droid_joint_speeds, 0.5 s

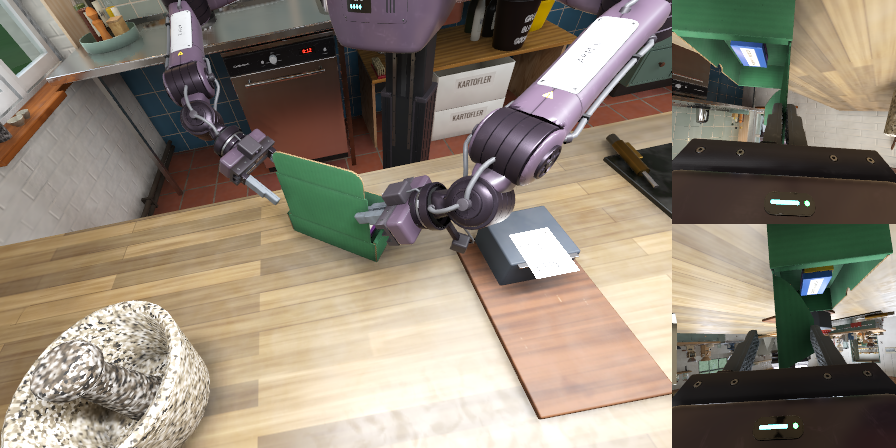R joints 84 41 -101 86 -28 33 60, 556 -1 144, 1 84 -55, -100 2 0, 64. L joints 84 55 -99 77 -46 51 36, 558 183 143, -1 -84 -54, 100 -1 0, 5. Torso joints 814. Base. Camera 874 377 566, -50 -41 -76, -51 85 -13

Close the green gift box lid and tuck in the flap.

[0.38, -0.12, -0.09, -0.28, -0.43, 0.18, -0.06, 0.51, 0.00, 0.00, 0.00, -0.01, 0.00, 0.01, 0.00, 1.00, 0.000, 0.000, 0.000, 0.000]
